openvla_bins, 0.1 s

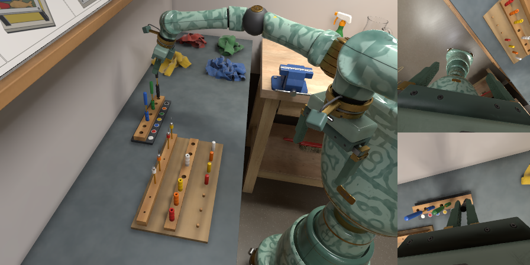R -173 -253 1097, -38 65 66, 18 -65 74, 13. L 240 48 544, -4 74 67, -41 -62 67, 110. Base. Camera 1587, 4 -74 -67

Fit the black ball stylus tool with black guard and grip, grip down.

128 128 128 128 128 127 0 128 128 128 128 128 128 255 128 128 128
